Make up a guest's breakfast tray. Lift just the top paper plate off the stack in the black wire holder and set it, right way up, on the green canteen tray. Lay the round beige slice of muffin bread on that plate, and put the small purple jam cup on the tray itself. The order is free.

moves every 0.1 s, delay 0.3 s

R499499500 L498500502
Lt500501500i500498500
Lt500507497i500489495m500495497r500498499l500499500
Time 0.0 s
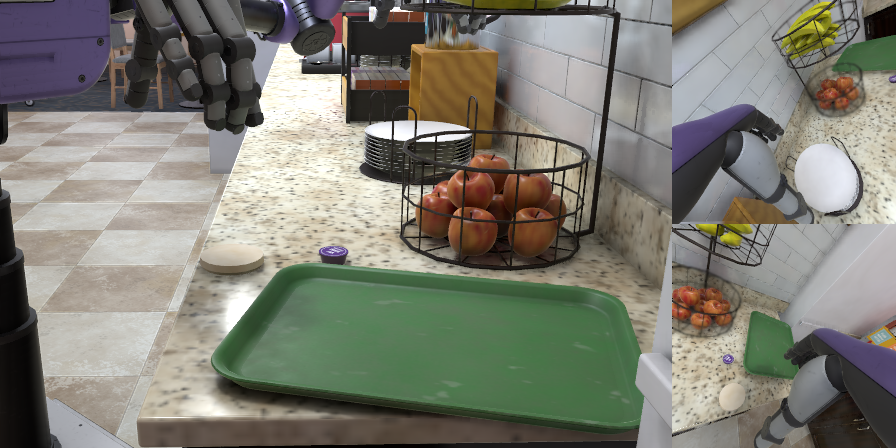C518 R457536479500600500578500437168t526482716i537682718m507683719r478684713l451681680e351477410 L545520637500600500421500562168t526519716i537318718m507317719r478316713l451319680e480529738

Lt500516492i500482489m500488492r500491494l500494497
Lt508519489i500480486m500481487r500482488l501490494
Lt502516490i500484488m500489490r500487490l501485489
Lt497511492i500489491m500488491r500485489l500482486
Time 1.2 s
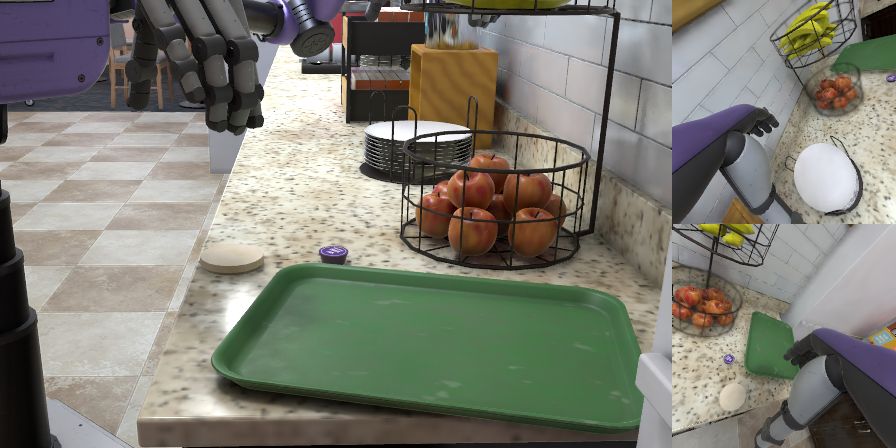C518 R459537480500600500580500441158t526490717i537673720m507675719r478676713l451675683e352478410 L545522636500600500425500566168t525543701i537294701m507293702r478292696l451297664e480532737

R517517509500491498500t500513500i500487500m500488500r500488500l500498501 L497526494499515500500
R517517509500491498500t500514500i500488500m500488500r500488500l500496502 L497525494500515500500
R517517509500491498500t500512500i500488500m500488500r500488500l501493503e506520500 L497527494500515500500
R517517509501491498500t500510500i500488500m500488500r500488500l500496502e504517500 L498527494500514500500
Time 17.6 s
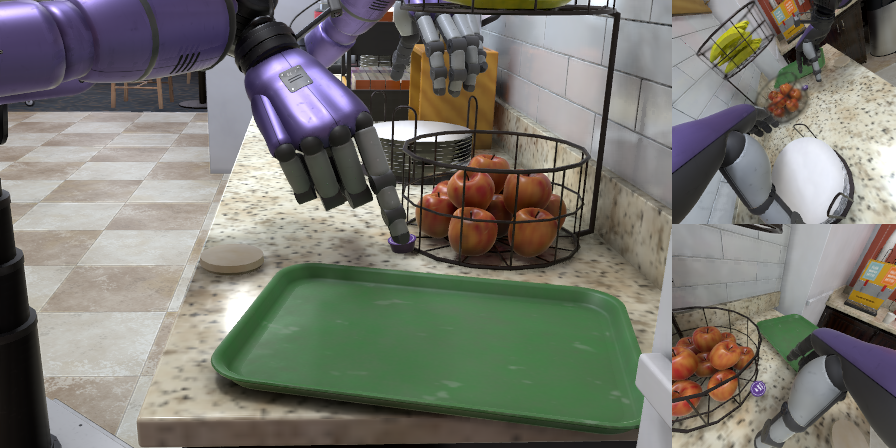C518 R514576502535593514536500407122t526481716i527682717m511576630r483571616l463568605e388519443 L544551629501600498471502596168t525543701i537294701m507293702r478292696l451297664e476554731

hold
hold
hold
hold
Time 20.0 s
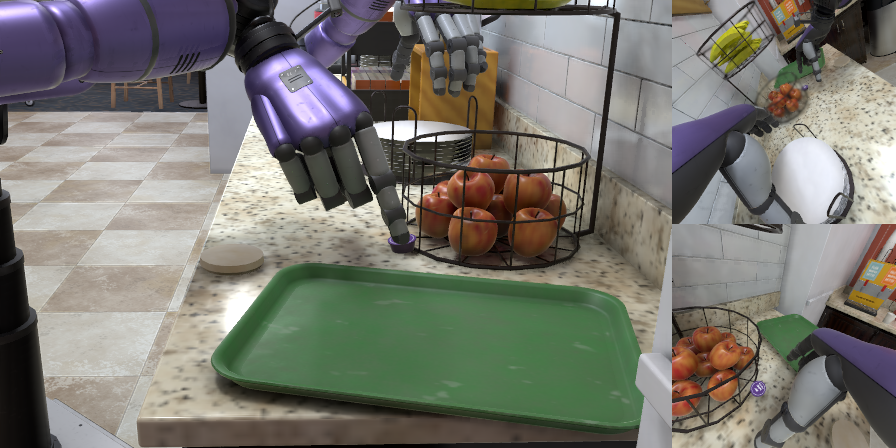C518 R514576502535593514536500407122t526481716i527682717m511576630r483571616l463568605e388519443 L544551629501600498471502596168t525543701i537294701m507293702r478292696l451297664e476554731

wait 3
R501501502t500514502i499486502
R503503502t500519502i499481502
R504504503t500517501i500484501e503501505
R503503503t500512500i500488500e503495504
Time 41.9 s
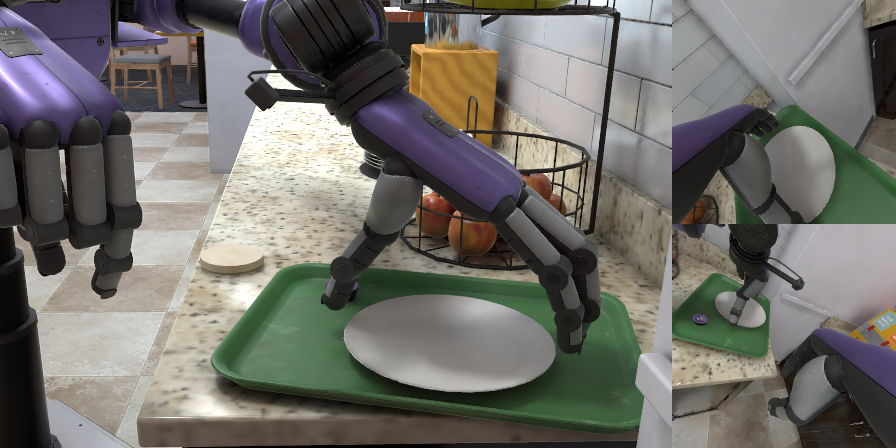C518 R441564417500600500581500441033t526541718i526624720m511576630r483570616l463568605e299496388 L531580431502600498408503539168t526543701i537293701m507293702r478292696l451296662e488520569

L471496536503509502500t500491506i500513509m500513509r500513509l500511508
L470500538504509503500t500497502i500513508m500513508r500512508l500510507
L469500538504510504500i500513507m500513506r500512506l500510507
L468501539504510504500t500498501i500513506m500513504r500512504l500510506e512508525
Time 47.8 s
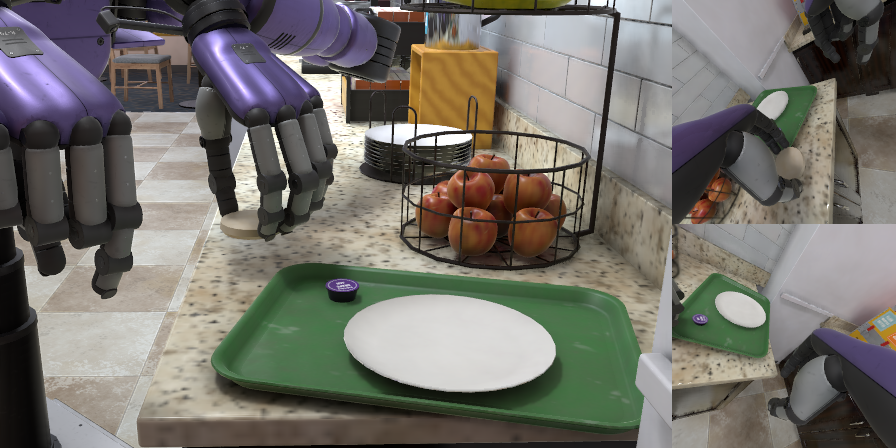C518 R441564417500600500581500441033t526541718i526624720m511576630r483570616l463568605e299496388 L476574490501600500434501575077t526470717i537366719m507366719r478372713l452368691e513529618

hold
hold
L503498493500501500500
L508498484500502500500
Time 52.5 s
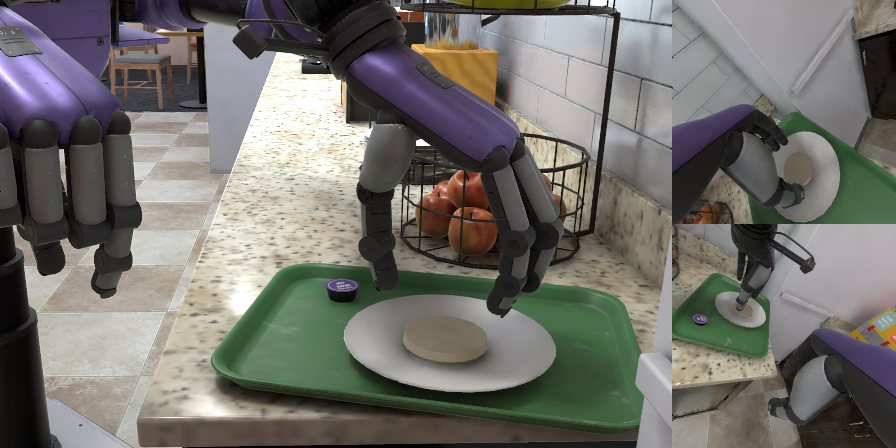C518 R441564417500600500581500441033t526541718i526624720m511576630r483570616l463568605e299496388 L529567433504600499410504544113t526487718i537348719m507349719r478347713l451344691e491513571

L488485520l500499500
L491491513
L495496507l500498499
hold
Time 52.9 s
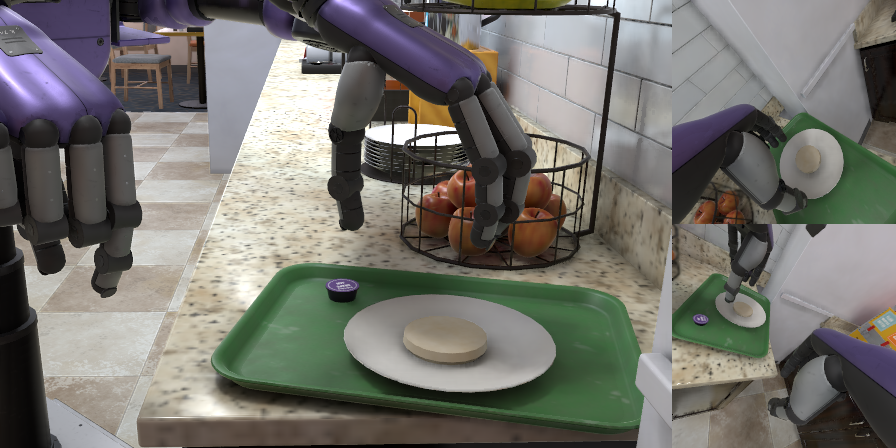C518 R442564417500600500581500441033t526541718i526624720m511576630r483570616l463568605e299496388 L523558442505600497410505544124t526494718i537343719m507343719r478342713l452341690e498512580

hold
hold
hold
hold
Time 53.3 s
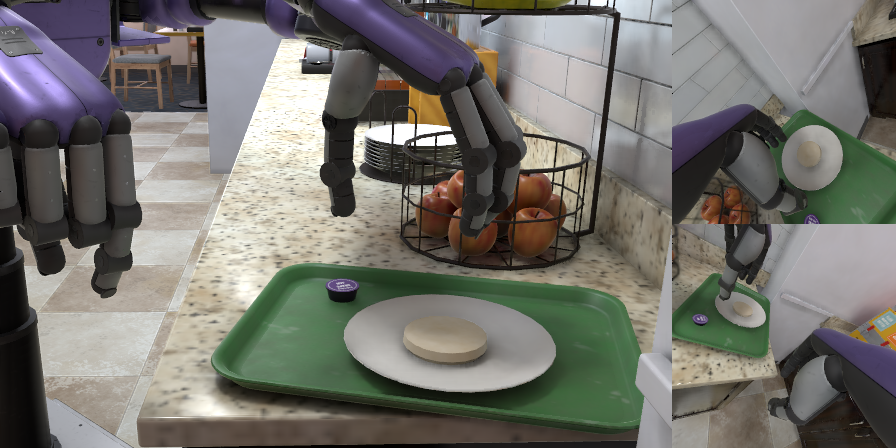C518 R441564417500600500581500441033t526541718i526624720m511576630r483570616l463568605e299496388 L522557443502600500410502545124t526494718i537343719m507343719r478342713l452339689e498511580

hold
hold
L499499501
hold
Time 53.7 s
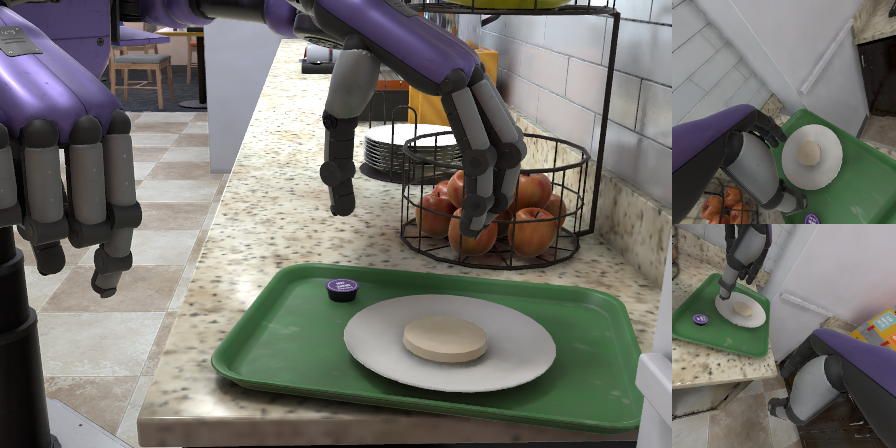C518 R441564417500600500581500441033t526541718i526624720m511576630r483570616l463568605e299496388 L522557443502600500410502545124t526494718i537343719m507343719r478342713l452339689e498511580

hold
hold
hold
hold
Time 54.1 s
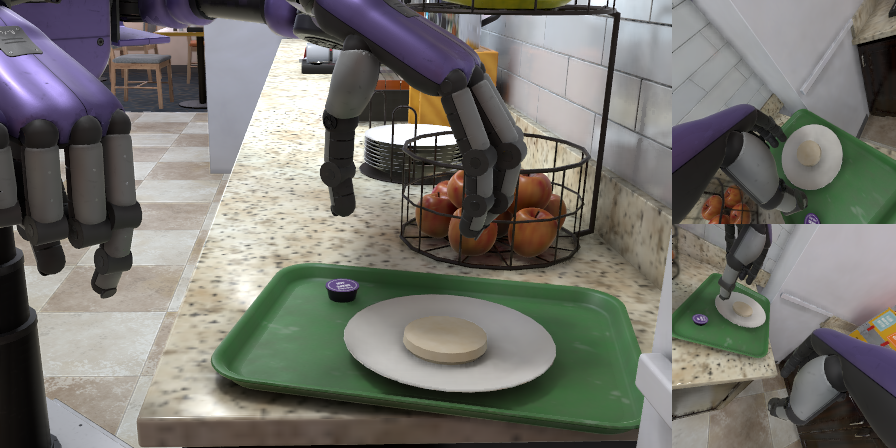C518 R442564417500600500581500441033t526541718i526624720m511576630r483570616l463568605e299496388 L522557443502600500410502545124t526494718i537343719m507343719r478342713l452339689e498511580

done
